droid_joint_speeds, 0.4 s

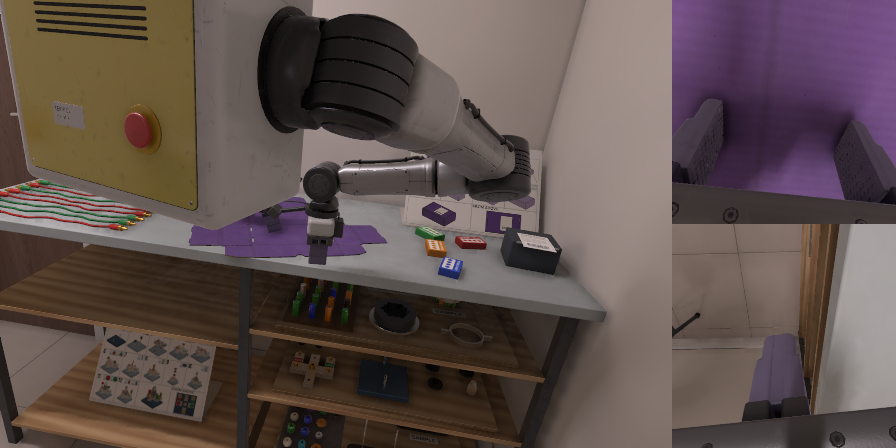R joints 71 28 -106 122 62 -79 -17, 340 -65 46, 1 0 -100, 90 45 1, 0. L joints 76 41 -109 97 71 -45 11, 531 173 21, 20 -27 -94, -80 -60 0, 86. Torso joints 488. Base. Camera -369 -392 415, 87 36 -34, 41 -91 10

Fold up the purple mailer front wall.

[0.00, 0.00, 0.00, 0.00, 0.00, 0.00, 0.00, 1.00, 0.02, -0.17, -0.05, 0.11, -0.07, -0.04, -0.01, 0.09, -0.002, 0.000, 0.000, 0.000]
